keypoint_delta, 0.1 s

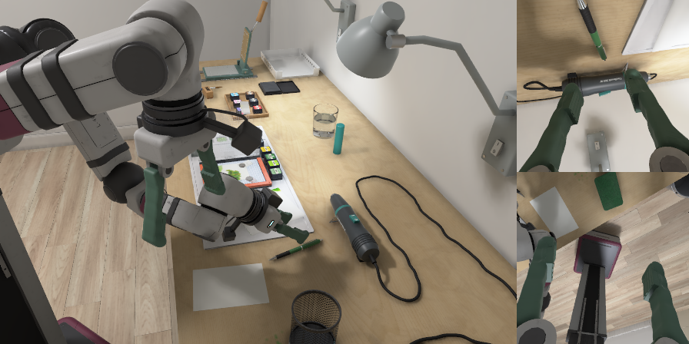R -88 325 397, 0 100 0, -53 0 -85, 100. L 73 585 653, 66 68 33, -46 2 89, 51. Camera 666, 0 56 83, 100 0 0

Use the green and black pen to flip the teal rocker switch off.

R500500500 L497501498492505501494507502
